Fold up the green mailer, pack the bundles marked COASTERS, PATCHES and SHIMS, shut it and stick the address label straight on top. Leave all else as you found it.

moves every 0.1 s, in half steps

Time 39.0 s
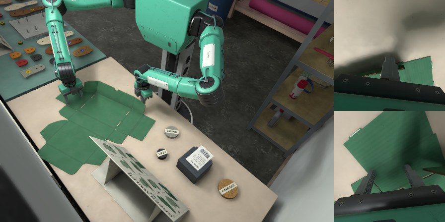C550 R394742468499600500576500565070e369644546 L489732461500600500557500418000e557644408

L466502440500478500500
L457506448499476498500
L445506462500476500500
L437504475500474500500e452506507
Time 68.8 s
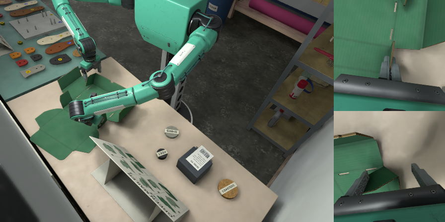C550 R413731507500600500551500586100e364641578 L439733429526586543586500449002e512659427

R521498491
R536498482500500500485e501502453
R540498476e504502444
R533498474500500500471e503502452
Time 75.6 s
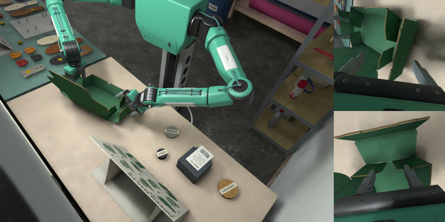C550 R399723484499600499550501587065e364636565 L467718443438570536560572465110e587645409

L495560507e499552506
L498520504501500504500
hold
hold
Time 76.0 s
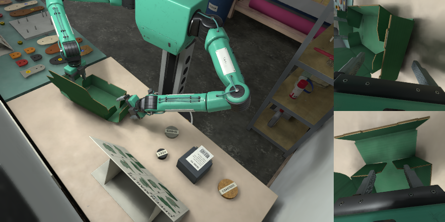C550 R399723484499600499550501587065e364636565 L467723443435567537558575467110e587652410

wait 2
L498498501
L497498502
hold
L498500501
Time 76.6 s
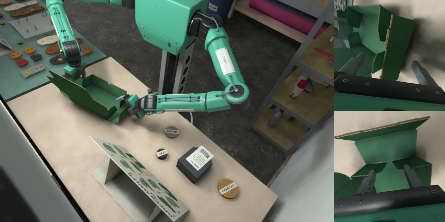C550 R399723484499600499550501587065e364636565 L466723443435567537558574467110e587652410

hold
hold
R502514506 L492520506
L483538514
L476524518
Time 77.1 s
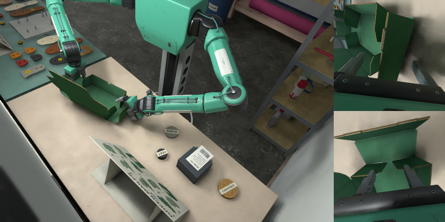C550 R399723484499600499550501587065e364636565 L464727445436567537558574467110e584655410

L471496518500498500500
L468474517
L466462522e463472491
L466460522501500502500e467478493
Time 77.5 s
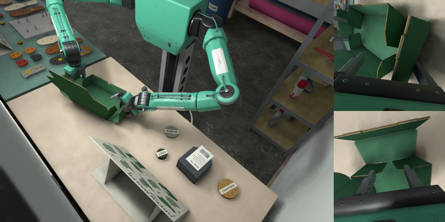C550 R399723484500600499550501587065e364636565 L458724448435567537558574467110e576652408

L464462523502500506500e469488496
R502516506 L463470521502500506500
R502520506502498499489 L463476521
R504524505 L465484520
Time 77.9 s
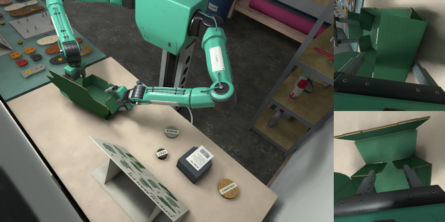C550 R399723484499600498550502587064e364636565 L450717453434565538556576468110e569649407

R504528505504500499476 L469490519500500500475
R504526505 L489504509
R504522502502500499487 L509514498501500502460
L515520493501500502471
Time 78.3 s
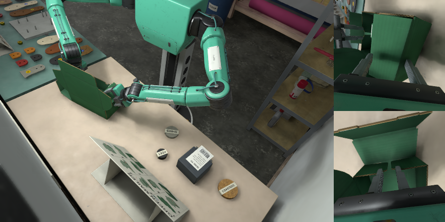C550 R400725484500600500550500587025e365637564 L448717454434565538556576468068e566649408

L513522495
R499514506 L508514497
L503506500
hold
